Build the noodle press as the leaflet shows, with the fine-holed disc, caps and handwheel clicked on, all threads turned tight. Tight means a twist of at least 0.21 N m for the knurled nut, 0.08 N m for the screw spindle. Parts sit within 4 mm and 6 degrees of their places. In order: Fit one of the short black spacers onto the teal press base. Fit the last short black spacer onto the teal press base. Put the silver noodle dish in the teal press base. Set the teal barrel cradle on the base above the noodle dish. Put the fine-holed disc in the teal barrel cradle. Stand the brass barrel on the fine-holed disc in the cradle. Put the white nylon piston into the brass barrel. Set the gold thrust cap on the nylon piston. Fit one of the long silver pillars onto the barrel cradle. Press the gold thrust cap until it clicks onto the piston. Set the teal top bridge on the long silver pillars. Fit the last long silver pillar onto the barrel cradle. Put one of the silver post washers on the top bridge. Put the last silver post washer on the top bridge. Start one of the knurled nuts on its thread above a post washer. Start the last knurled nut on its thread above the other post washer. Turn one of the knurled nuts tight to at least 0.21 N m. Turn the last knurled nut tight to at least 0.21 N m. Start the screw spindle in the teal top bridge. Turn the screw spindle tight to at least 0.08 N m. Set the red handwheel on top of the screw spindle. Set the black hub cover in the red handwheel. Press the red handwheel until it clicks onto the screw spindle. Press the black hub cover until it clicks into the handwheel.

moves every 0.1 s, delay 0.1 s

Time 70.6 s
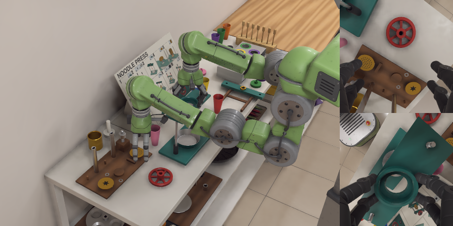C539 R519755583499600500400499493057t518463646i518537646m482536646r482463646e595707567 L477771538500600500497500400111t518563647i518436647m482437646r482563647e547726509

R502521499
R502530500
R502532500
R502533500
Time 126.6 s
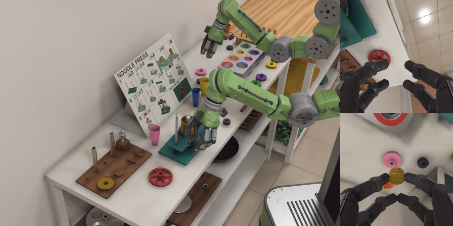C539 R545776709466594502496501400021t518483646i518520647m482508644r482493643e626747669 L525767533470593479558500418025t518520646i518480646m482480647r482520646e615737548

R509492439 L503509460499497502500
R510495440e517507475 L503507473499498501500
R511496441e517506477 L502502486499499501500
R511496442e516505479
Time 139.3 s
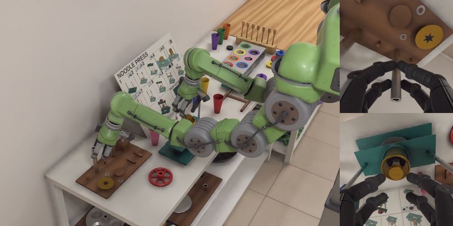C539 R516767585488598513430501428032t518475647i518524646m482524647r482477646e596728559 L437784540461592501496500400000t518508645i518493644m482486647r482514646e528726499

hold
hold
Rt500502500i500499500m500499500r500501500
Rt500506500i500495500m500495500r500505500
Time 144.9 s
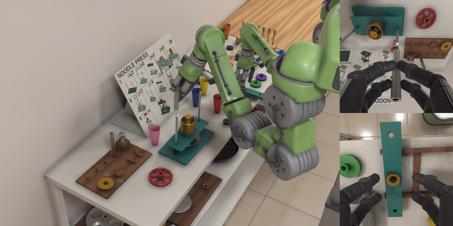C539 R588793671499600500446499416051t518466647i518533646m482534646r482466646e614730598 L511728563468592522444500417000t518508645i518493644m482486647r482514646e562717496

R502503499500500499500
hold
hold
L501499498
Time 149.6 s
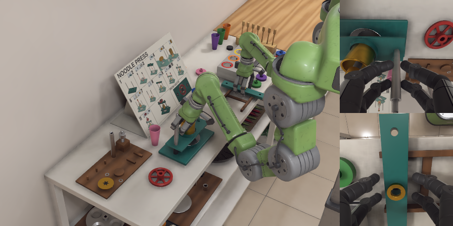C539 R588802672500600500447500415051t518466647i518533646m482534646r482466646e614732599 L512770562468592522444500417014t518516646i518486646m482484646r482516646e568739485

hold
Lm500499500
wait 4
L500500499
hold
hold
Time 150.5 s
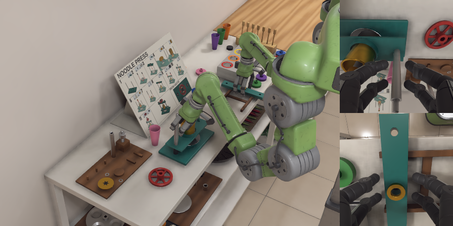C539 R588802672500600500447500415051t518466647i518533646m482534646r482466646e613732599 L512770562468592522444500417026t518521647i518479647m482479647r482521646e568739485

hold
L505491495t500502500i500498500m500498500r500502500
L509481492
L513471489i500498500
L513466487
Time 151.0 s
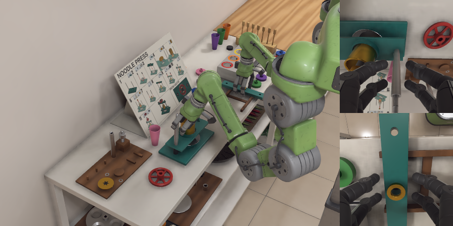C539 R588802672500600500447500415051t518466647i518533646m482534646r482466646e613732599 L513766561468592523444500417029t518523647i518478647m482477647r482522646e569739484

Re499500501 L504464488e499484501
L492467491500499499500
L476472495500498499500
L463477498500496500500
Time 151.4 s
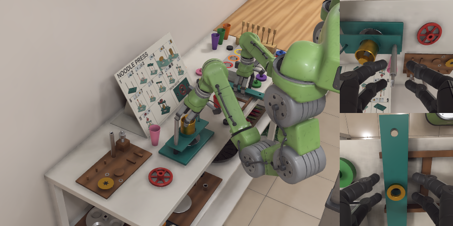C539 R588802672500600500447500415051t518466647i518533646m482534646r482466646e613732599 L515752557468592523444501417030t518523647i518477647m482477647r482523646e568733484

L451484501499494501500
L445493504500491501500
L443502505500488501500
L443509505500487501500
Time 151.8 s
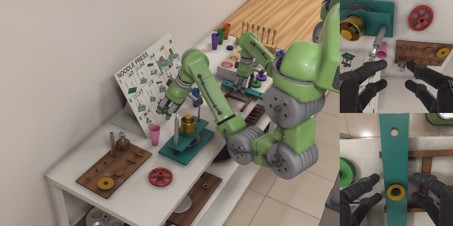C539 R588802672500600500447500415051t518466647i518533646m482534646r482466646e613732599 L496746557466592519451500413030t518523647i518477647m482477647r482523646e558728493

L443514504500488501500
L444516503501490501500
L445518502501493501500
L447521501501495501500
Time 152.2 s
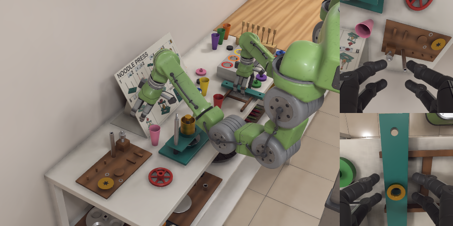C539 R588802672500600500447500415051t518466647i518533646m482534646r482466646e614732599 L472751560464592513466500406030t518523647i518477647m482477647r482523646e545725501

L456526499
L468530499
L482530499
L492525499
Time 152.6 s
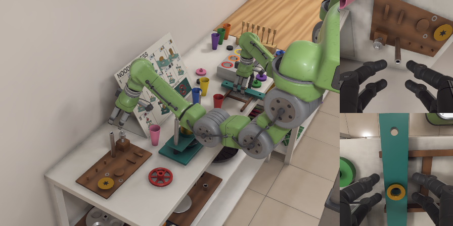C539 R588802672500600500447500415051t518466647i518533646m482534646r482466646e614732599 L453761560463592511471500404030t518523647i518477647m482477647r482523646e534722504

L499515498
L501506499500500500500
hold
hold
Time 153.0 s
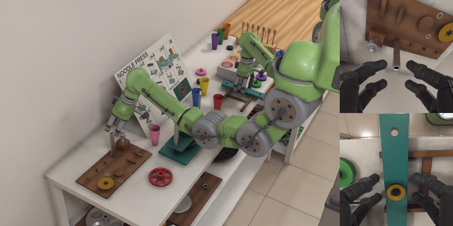C539 R588802672500600500447500415051t518466647i518533646m482534646r482466646e614732599 L451768560463592511471500404030t518523647i518477647m482477647r482523646e533723504

Rt500503500i500498500m500497500r500502500 L501510498
Rt500508500i500492500m500492500r500508500 L501521497
Rt500512500i500488500m500488500r500512500 L501528497
Rt500512500i500488500m500488500r500512500 L501528498
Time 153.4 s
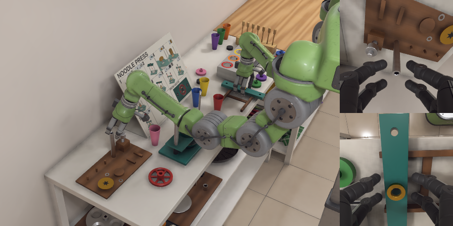C539 R588802672500600500447500415046t518469647i518531646m482531647r482469646e614732599 L451773560463592511471499404030t518523647i518477647m482477647r482523646e534724504

Rt500503499i500496499m500495499r500504499 L501523499
Rt500509496i500487495m500487495r500513495 L501516499
Rt500518493i500475490m500475490r500525490 L501508499
Rt500522491i500470487m500470487r500531487
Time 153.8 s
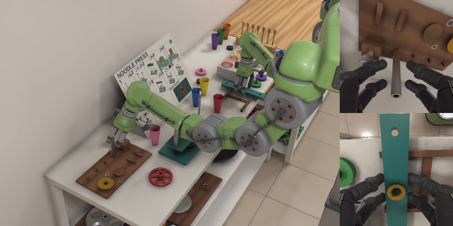C539 R588802672500600500447500415032t518476646i518524646m482524646r482476646e614732599 L451783560463592511471500404030t518523647i518477647m482477647r482523646e534727504

Rr500530487 L501499498501500500500
hold
L500499498
hold
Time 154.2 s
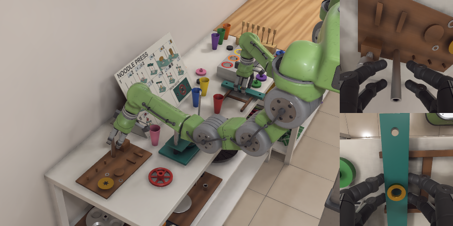C539 R588803672500600500447500415030t518477646i518523646m482523646r482477646e614732599 L451784560463592512471500404030t518523647i518477647m482477647r482523646e535727503

hold
hold
hold
R500497499
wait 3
Lt500495500i500505500m500505500r500496500
hold
Lt500495500i500505500m500505500r500496500
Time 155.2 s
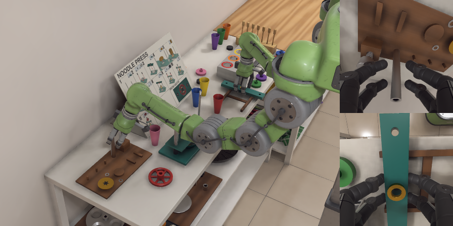C539 R588802672500600500447500415030t518477646i518523646m482523646r482477646e614732599 L451784560463592512471500404025t518520647i518479647m482479647r482522646e534727503

Lt500495500i500506500m500505500r500496500
Lt500495500i500505500m500505500r500496500
Lt500495500i500506500m500505500r500496500
Lt500495500i500505500m500505500r500496500
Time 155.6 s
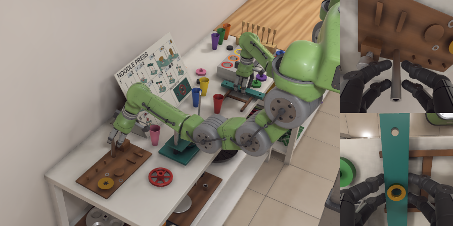C539 R588802672500600500447500415030t518477646i518523646m482523646r482477646e614732599 L451784560463592512471500404013t518514647i518485647m482485647r482517646e534727503

Lm500505500r500496500
Lt500499499i500503498m500504498r500497499
Lt500497498i500507497m500508496r500492497
Lt500497498i500507497m500508496
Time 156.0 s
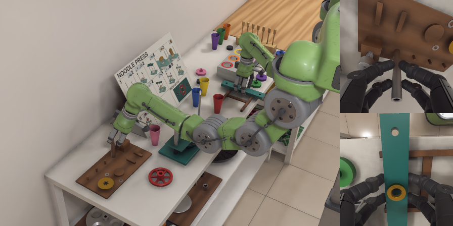C539 R588802672500600500447500415030t518477646i518523646m482523646r482477646e614732599 L451783560463592512471500404004t518510646i518490646m482487647r482516647e534727503

Lm500508497r500492497
hold
R500494498 L501494499i500502499
R500487498 L501487499
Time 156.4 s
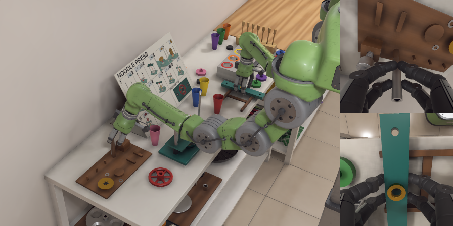C539 R588802672500600500447500415030t518477646i518523646m482523646r482477646e614732599 L451784560463592512471500404000t518508645i518495644m482488646r482515646e534727503

R498482494501499500500 L501476499
R495479488501497500500 L503466499500501500500t500501500i500498500m500504498r500496498
R488476477500495500500 L511457503500503500500
R481470466500492500500 L522453508499507499500t500499500i500501500m500507498r500493498
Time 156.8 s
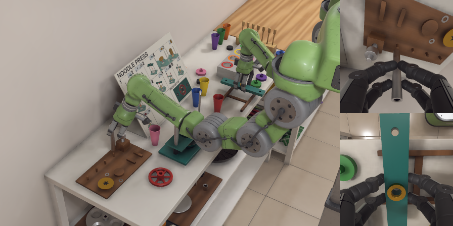C539 R586796669500600501449501414030t518477646i518523646m482523646r482477646e614732597 L452773561463592512470500405000t518509645i518494644m482487646r482515646e534726503

R476468458499490500500 L531452513499511498500t500498499i500503499m500508497r500492497
R472468454499488500500 L539455518499513498500
R470470452499487500500 L544460520499515499500
R469473451499487500500 L547463523499516499500t500499500
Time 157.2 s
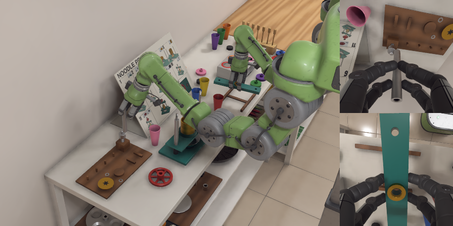C539 R576783652500600501463501407030t518477646i518523646m482523646r482477646e613734586 L466754567466593517455500411000t518508644i518494644m482487646r482515646e538722505

R469475452499487500500 L548466524500517499500
R469477455499487500500 L550469524500517500500
R474481462499490500500 L552473523500518500500
R482486472499493500500 L553475524500519500500
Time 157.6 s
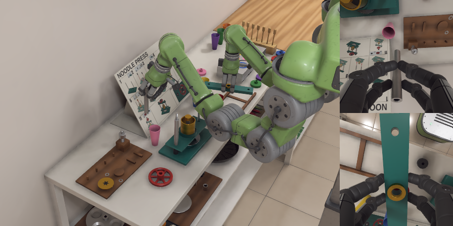C539 R563774633500600501480501402030t518477646i518523646m482523646r482477646e611732576 L486740577471593524435499424000t518508645i518494644m482487646r482515646e545719508

R490492483499496500500 L554478524501519500500
R496496493 L556481523501520501500
L556483522501520501500
L557484521500521500500
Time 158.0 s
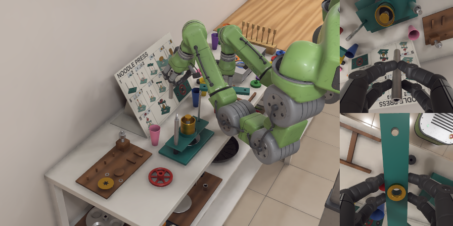C539 R559771628501600500485500401030t518477646i518523646m482523646r482477646e610730573 L509732588477592532417499445000t518508645i518494644m482487646r482515646e553717511

L553486519500519500500
L547490516501517500500
L533496510501512499500
L518501505501507499500
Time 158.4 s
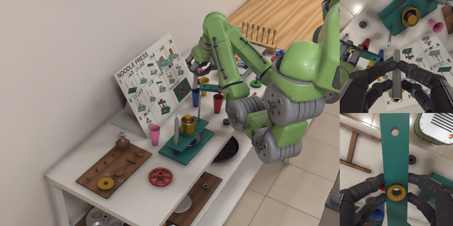C539 R559771628500600500485500401030t518477646i518523646m482523646r482477646e610730573 L530727596486592537405498468000t518508645i518494644m482487646r482515646e560715514

L508503501
L502501499500501500500
hold
hold
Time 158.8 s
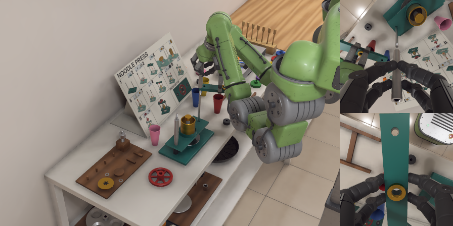C539 R559771628500600500485500401030t518477646i518523646m482523646r482477646e610730573 L533728597488592537404499472000t518508645i518494644m482487646r482515646e562715514

L501499498
hold
hold
R500499498
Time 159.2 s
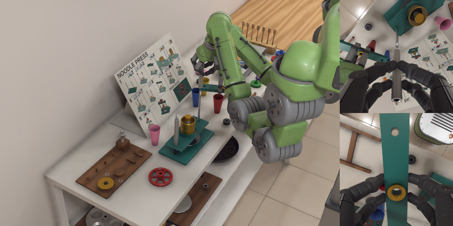C539 R559771628500600500485500401030t518477646i518523646m482523646r482477646e610730573 L533728597488592537404499472000t518508645i518494644m482487646r482515646e562715514

hold
L501499497
Le500493497
hold
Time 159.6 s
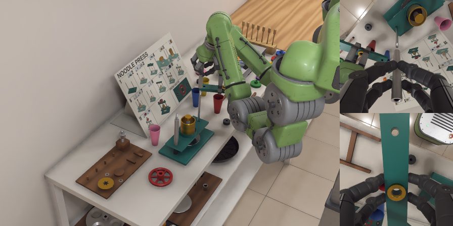C539 R559771628500600500485500401030t518477646i518523646m482523646r482477646e610730573 L533728597488592537404499472000t518508645i518494644m482487646r482515646e562715514

hold
hold
L500504497
Re499500501 L499508495501501499500e500504494
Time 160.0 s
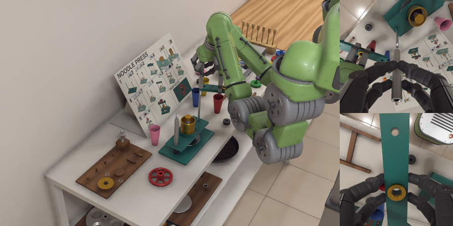C539 R559771628500600500485500401030t518477646i518523646m482523646r482477646e610730573 L533728597488592537404499472000t518508645i518494644m482487646r482515646e562715513

L499509495
L500506497
L501506498
L501507498
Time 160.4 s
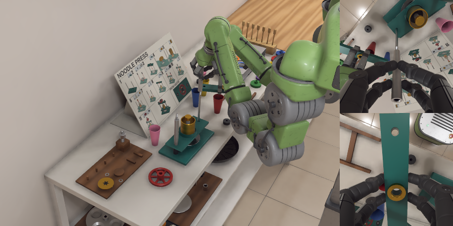C539 R559771628500600500485500401030t518477646i518523646m482523646r482477646e610730573 L533732596489592538404500473000t518508645i518494644m482487646r482515646e562716511

L501508498
L501508498
hold
L500501498
